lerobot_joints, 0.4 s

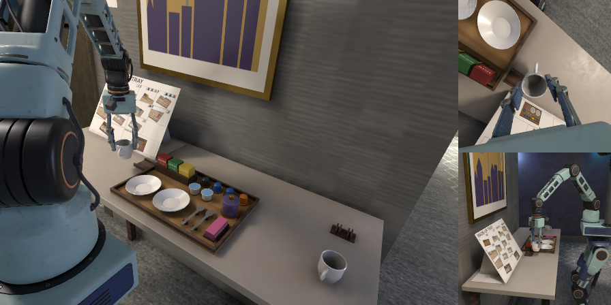R joints -46 40 -5 93 5 46 -13, 429 363 102, 0 1 -100, -79 62 0, 55. Torso joints 411. Base. Camera -70 -339 521, 77 43 -46, 53 -84 10
{"j1.pos": -46.0, "j2.pos": 40.5, "j3.pos": -5.2, "j4.pos": 93.0, "j5.pos": 4.8, "j6.pos": 46.4, "j7.pos": -13.0, "grip.pos": 40, "t1.pos": 410.8, "forward.pos": 0.0, "left.pos": 0.0, "turn_left.pos": 0.0}

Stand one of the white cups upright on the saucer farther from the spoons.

{"j1.pos": -41.1, "j2.pos": 35.4, "j3.pos": -1.7, "j4.pos": 102.3, "j5.pos": 0.8, "j6.pos": 42.4, "j7.pos": -30.1, "grip.pos": 37, "t1.pos": 410.5, "forward.pos": 0.0, "left.pos": 0.0, "turn_left.pos": 0.0}
